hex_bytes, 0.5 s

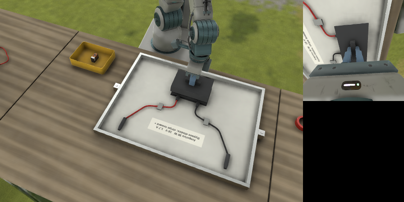R 169 711 615, 0 100 0, 37 0 93, 13. Camera 782, 1 81 59, 100 -2 0

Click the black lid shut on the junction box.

7F28128C2800800801FFF
